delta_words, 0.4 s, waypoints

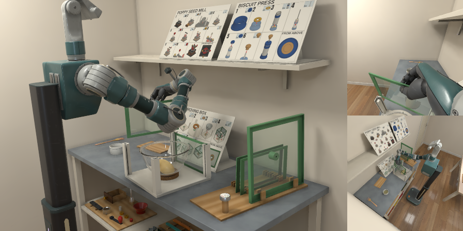R -127 349 1771, -62 75 -21, -47 -14 87, 0, tips 15 38 124, 20 54 125, 4 53 124, -13 51 121, -28 53 110. Base. Camera 710, -1 23 97, 100 5 0

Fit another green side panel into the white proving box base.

R left 22 down 5 away 9 ccw 6 close 1t500508498i500496498m500499499r500499500l500501500 B500500500
